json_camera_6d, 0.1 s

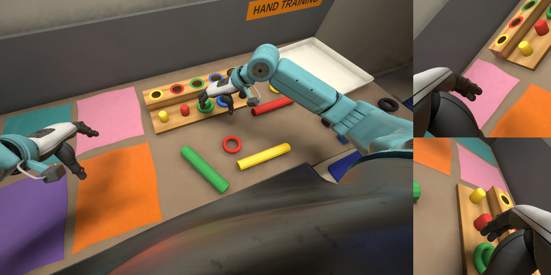R 35 -103 568, 0 48 88, -96 -26 14, 88, tips 15 -5 124, 21 98 125, 4 98 125. L -306 40 407, 0 49 87, 12 87 -48, 96, tips 15 12 123, 21 -106 124, 4 -106 125. Base. Head -22 61. Camera 1338, 0 -49 -87
{"right": {"position": [0.035, -0.103, 0.568], "rotation": [-0.292, 0.838, -0.462, -0.957, -0.255, 0.141], "gripper": 0.088, "thumb": [0.015, -0.005, 0.124], "index": [0.021, 0.098, 0.125], "middle": [0.004, 0.098, 0.125]}, "left": {"position": [-0.306, 0.040, 0.407], "rotation": [0.992, -0.108, 0.057, 0.122, 0.867, -0.483], "gripper": 0.096, "thumb": [0.015, 0.012, 0.123], "index": [0.021, -0.106, 0.124], "middle": [0.004, -0.106, 0.125]}, "base": [0.000, 0.000, 0.000], "head": [-0.388, 1.063]}

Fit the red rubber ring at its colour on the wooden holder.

{"right": {"position": [0.056, -0.070, 0.547], "rotation": [-0.329, 0.823, -0.463, -0.944, -0.288, 0.160], "gripper": 0.087, "thumb": [0.015, -0.004, 0.124], "index": [0.021, 0.098, 0.125], "middle": [0.004, 0.099, 0.125]}, "left": {"position": [-0.306, 0.040, 0.407], "rotation": [0.992, -0.108, 0.059, 0.123, 0.867, -0.483], "gripper": 0.096, "thumb": [0.015, 0.012, 0.123], "index": [0.021, -0.106, 0.124], "middle": [0.004, -0.106, 0.125]}, "base": [0.000, 0.000, 0.000], "head": [-0.388, 1.063]}
